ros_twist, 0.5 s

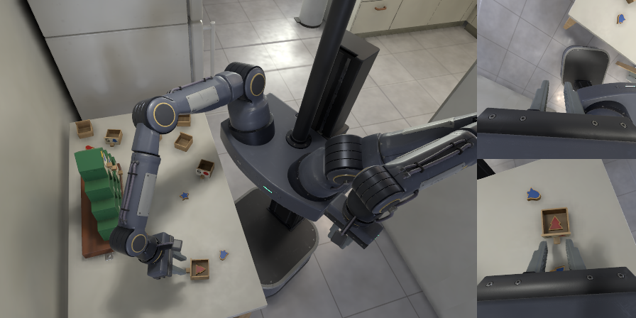R 520 53 60, -39 31 -87, 63 78 0, 30. L 236 324 294, 0 0 -100, 0 -100 0, 25. Base. Camera 661 361 1012, -45 -41 -80, -73 67 7

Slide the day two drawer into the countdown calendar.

right_twist: {linear: {x: -0.011, y: 0.011, z: -0.071}, angular: {x: 0.00, y: 0.00, z: 0.02}}
right_gripper: {position: 0.030}
left_twist: {linear: {x: 0.000, y: 0.000, z: 0.000}, angular: {x: 0.00, y: 0.00, z: 0.00}}
left_gripper: {position: 0.025}
cmd_vel: {linear: {x: 0.000, y: 0.000}, angular: {z: 0.000}}
